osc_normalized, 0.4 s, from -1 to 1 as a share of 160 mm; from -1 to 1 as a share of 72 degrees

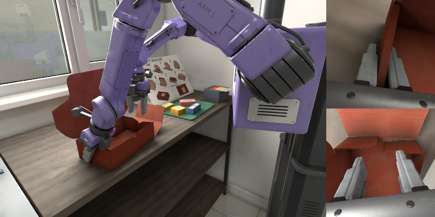R 488 6 112, 6 -1 -100, -100 2 -6, 47. L 563 228 30, 51 -5 -86, -18 -98 -6, 15. Base. Camera 155 660 382, 30 -89 -35, -95 -31 -4

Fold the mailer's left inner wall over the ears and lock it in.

[-0.051, -0.178, 0.156, -0.122, -0.137, 0.461, 0.82, 0.002, 0.000, -0.025, 0.000, 0.000, 0.000, 1.00, 0.000, 0.000, 0.000]
